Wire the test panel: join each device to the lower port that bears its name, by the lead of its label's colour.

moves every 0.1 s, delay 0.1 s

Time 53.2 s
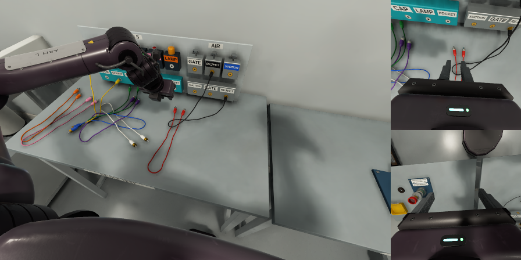C553 R612552276499600500403499524110e595488202 L470609373513585551597500476023e397543301 E514552

L454517476496500502500
L454517476496500502500
L457520479495500501500
L463523483496500501500
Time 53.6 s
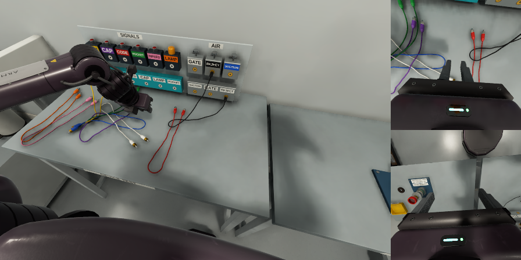C553 R612552276499600500403499524110e595488202 L449616363511589545597500476023e384548286 E514552

L477523493
L492521502499500500500
L499512504
L501503501
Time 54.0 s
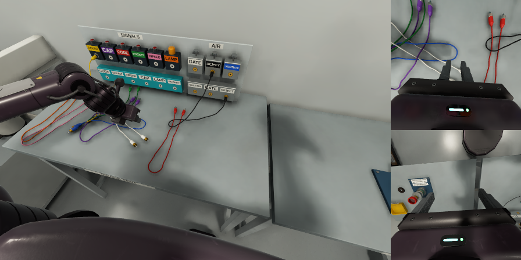C553 R612552277499600500403499524110e596488203 L439628360511591541597499476023e381550279 E514552

hold
hold
hold
hold
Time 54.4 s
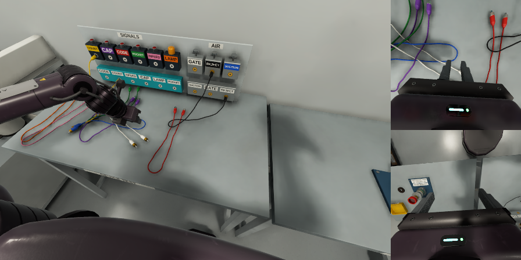C553 R612552277499600500403499524110e595488202 L439628360511590541597500476023e380550279 E514552

L501499500
hold
L501499499
hold
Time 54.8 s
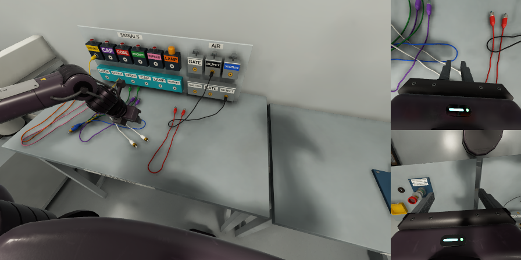C553 R612552277499600500403499524110e595488202 L439628360511590541597500476023e380550279 E514552

hold
hold
L502508503
L504518508
L505523511
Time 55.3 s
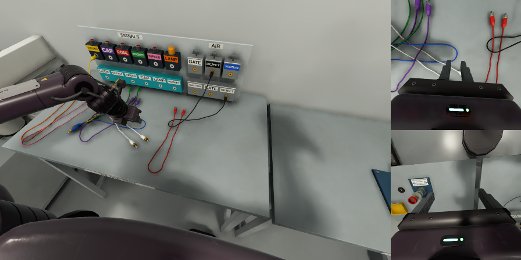C553 R612552277499600500403499524110e595488202 L440630362511591541597500476023e382551282 E514552

L505524512500499500500e511502518
L504520508e509502514
L502513506e508502510
L501511504
